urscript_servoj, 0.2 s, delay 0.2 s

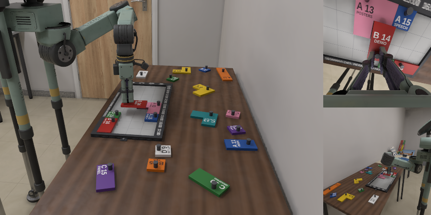R joints -58 108 79 138 70 84 -96, 526 -79 72, 0 0 -100, 26 -97 0, 12. Torso joints 547. Base. Camera 764 -1048 517, -9 89 -44, 99 11 1
servoj([-1.0162, 1.8847, 1.3711, 2.4140, 1.2189, 1.4632, -1.6733])
rq_move(231)
set_torso([0.547])
set_base([0.000, 0.000, 0.0000])

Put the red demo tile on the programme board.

servoj([-1.0159, 1.8683, 1.4135, 2.4256, 1.2609, 1.4448, -1.6584])
rq_move(255)
